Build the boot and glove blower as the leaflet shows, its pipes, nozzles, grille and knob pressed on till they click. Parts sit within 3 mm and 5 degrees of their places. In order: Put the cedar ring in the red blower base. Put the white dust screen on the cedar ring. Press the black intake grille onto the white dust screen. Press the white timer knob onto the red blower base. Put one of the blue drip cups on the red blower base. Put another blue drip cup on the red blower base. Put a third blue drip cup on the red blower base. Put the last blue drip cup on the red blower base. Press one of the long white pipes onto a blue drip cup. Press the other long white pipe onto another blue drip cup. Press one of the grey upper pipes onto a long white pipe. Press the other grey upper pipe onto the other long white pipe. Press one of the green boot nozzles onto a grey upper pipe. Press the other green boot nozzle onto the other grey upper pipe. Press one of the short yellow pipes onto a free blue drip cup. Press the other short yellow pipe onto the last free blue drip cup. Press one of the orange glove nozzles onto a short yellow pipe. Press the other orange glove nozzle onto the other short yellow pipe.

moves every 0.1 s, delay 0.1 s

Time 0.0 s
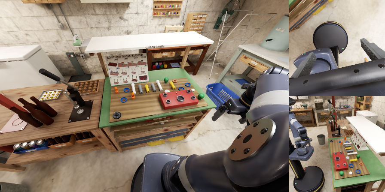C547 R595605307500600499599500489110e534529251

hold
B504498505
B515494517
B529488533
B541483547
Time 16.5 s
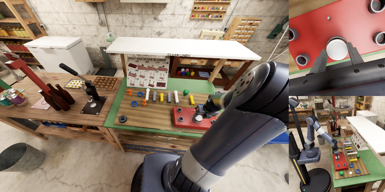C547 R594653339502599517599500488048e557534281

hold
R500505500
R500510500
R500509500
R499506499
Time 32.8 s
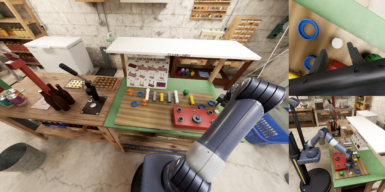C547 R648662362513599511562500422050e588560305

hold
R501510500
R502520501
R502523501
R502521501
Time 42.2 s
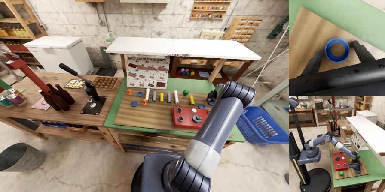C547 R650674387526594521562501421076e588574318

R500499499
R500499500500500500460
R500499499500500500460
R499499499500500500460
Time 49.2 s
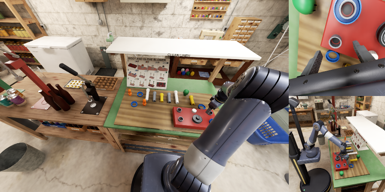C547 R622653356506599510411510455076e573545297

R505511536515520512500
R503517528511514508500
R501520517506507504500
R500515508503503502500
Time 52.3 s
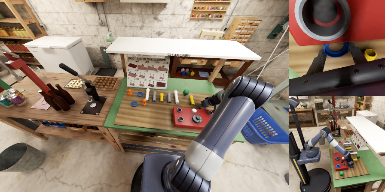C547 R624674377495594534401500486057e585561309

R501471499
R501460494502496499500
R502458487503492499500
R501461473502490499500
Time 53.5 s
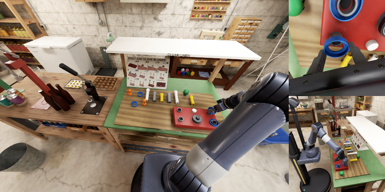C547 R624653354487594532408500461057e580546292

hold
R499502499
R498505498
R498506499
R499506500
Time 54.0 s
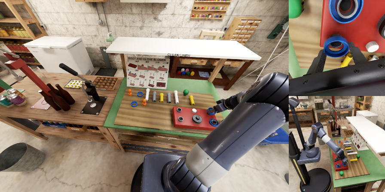C547 R624655354487594532408500461057e581546292

R500505500
R500505499
R500505499
R499504499
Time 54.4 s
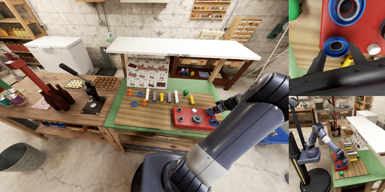C547 R624657354487594532408500461057e581547293

hold
R500500500
hold
R500499500500500501500
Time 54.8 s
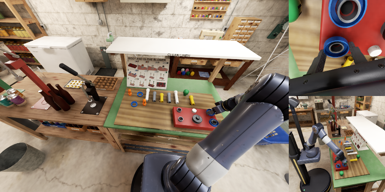C547 R624659354487594532408500461057e582548293

R499499499
hold
R500500500
R500503500
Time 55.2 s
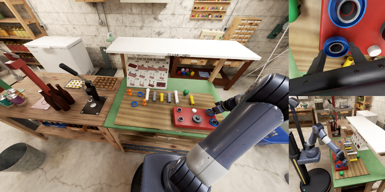C547 R623659353486594532408499461057e582548293

R500506499
R500506499
R499504499500500500513
R499502500
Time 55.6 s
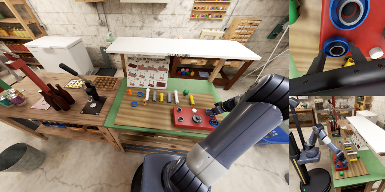C547 R624661353486594532408499461058e583549294

hold
hold
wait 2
R500483496
R496469496500498501506
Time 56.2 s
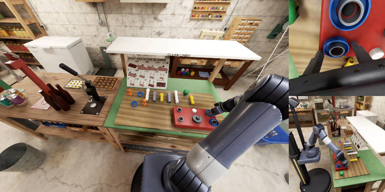C547 R624661354486594532408499461070e583549294

R476472508499493504500
R454484522497489506500
R443492529496487506500
R441497529497486506500
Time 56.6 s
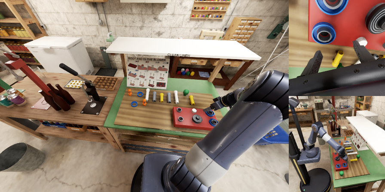C547 R614651358478594528412494453076e577545293

R441500529498486506500
R441500529498487506500
R442501528499488505500
R441501529500488504500
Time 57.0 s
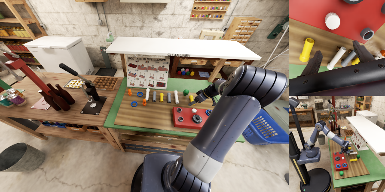C547 R588650371466592518425485436076e569547302

R442501528500489503500
R441501528501489502500
R441502527502489502500
R441501527503490502500
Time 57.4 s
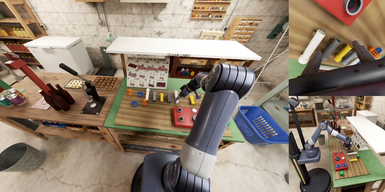C547 R562651384460591511438482424076e560550311

R441501527504491501500
R442501525505492501500
R440502526506492501500
R441502526507493501500
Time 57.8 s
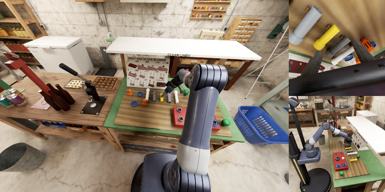C547 R536652396457590509449485415076e549554319

R441504525507493501500
R443504524508494501500
R445507523508496501500
R450510520507497501500
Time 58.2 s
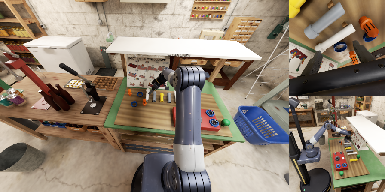C547 R510654407455588514459493409076e538560325

R465516514505498501500
R479518509503499501500
R492511504
R498503501
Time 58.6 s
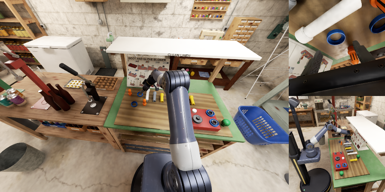C547 R494661414454587518463499407076e530567330

R501499499501500500500
hold
R500501499
R497509500
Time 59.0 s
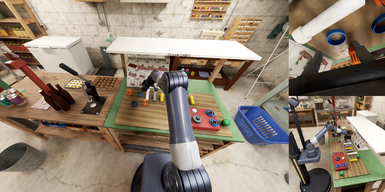C547 R493662415454587519463500407076e529568330

R493517502
R491520503
R492519503
R495514502
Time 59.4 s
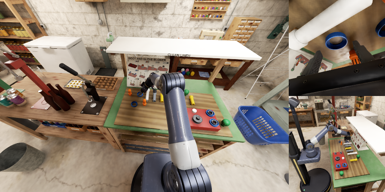C547 R490669416454587519463500407076e528572333

R497509500
R498504500
hold
hold
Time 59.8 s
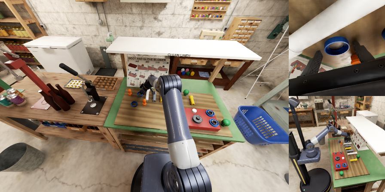C547 R488673416454587519463500407076e526576335

R501499499500500500460
R501499499500500500460
R501499499500500500460
R501498499500500500460
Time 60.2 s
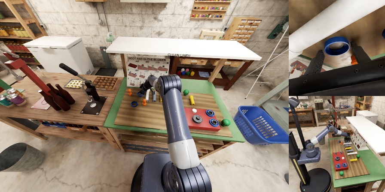C547 R488674416454587519463500407062e526576335

R501499499500500500490
R500499499500500500490
R500499499500500500490
hold
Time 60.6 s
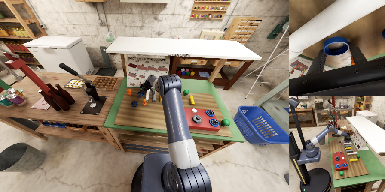C547 R488674416454587519463500407057e526576335

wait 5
R502498498
hold
hold
hold
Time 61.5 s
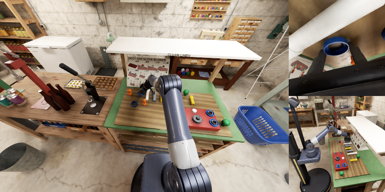C547 R488673416454587519463500407057e526575335

R502483499
R505467496501498499500
R519463484501488496500
R533471471501479493500
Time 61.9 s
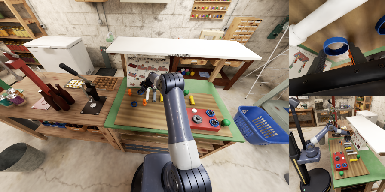C547 R490664415455587518466501406057e527571332

R543476464501474492500
R546482459500472492500
R548487456499471493500
R547490455498471494500
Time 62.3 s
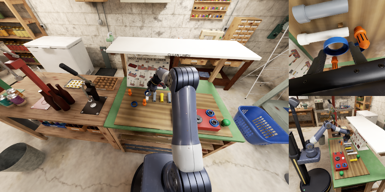C547 R506656401460592505500505400057e534560325

R546491455497472496500
R546492454496473497500
R546492452496473498500
R545493452496474500500
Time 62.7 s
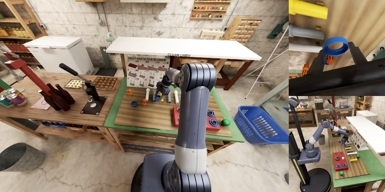C547 R528651380469594484545500411057e541552317

R544494452495474501500
R545494451495475502500
R544494452495476503500
R542496452495477504500
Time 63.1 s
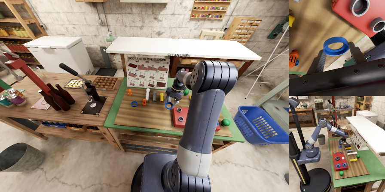C547 R547648359475591468575497434057e548546310

R539499455495479505500
R534502460495481505500
R524510472496487503500
R514516484498493502500
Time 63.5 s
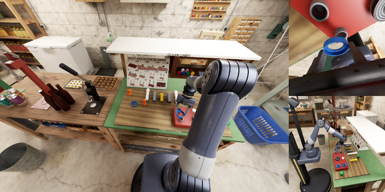C547 R562649341480587455591500458057e554544304

R506512493499496501500
hold
hold
R500499499
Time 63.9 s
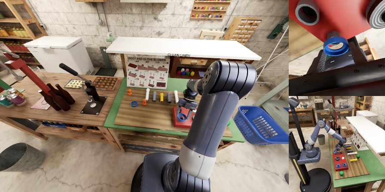C547 R565653338481586453593500463057e556545306

R500500499
R499502499
R498505499500500499500
R499506499
R500506499
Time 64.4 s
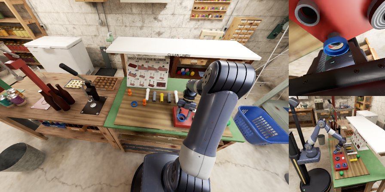C547 R564654338482586453593499463057e555545306

R500505499
R500505499
R500505499
R500504499
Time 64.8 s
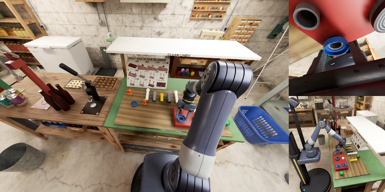C547 R564657338482587453593499463057e556546308

hold
hold
hold
R500503499
R500506499
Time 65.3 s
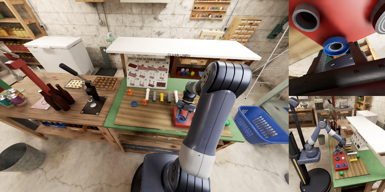C547 R564658338482587453593499463057e556547308

R500507500
R500505500500500500513
hold
R501500499
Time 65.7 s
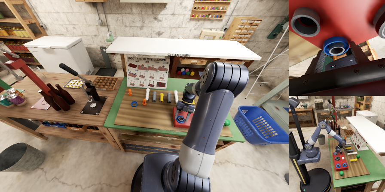C547 R564660338482586453593499463067e556548310

hold
hold
hold
R501484507
R499470515501498500506
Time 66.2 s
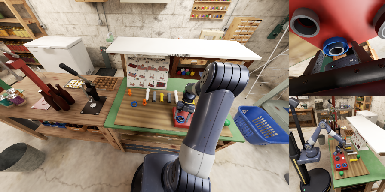C547 R564661338482586453593499463070e556548310

R481472523504492500500
R461481528506486500500
R448488530509484500500
R445493528510483500500
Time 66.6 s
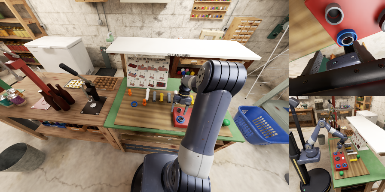C547 R556650348488589456597501474076e550545308

R443495528512483500500
R443497527513483501500
R443498527514484502500
R441499527515484502500
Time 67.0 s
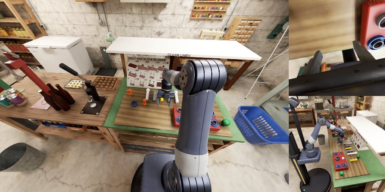C547 R532648361497595470600503500076e537544307

R440500526516484502500
R439501525517485502500
R441504524517487503500
R440508524517487504500
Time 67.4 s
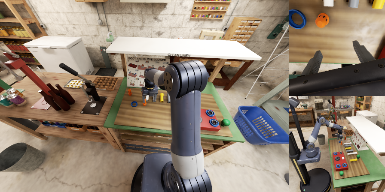C547 R508648371500599489598502522076e525545307

R446515522515490504500
R455522518512494504500
R472526512507497504500
R487526507
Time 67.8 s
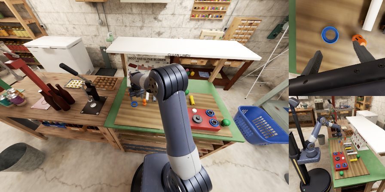C547 R481654382495599513592499539076e515550309

R497516503
R500505501501501501500
hold
R502499499
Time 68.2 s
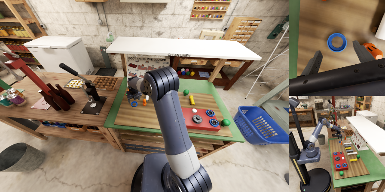C547 R477662384493599515592500539076e512554313

R501501499
R500510501
R498519502
R498522502
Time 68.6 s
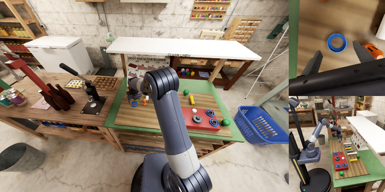C547 R477662384493598516592501539076e511555314

R499520502
R500516502
R501511501
R501505500
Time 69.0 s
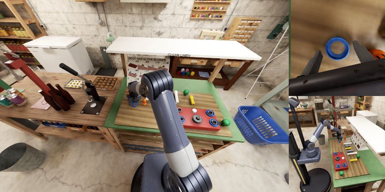C547 R477673386493599515592501539076e509560318

hold
hold
R501499499500500500460
R501499499500500500460
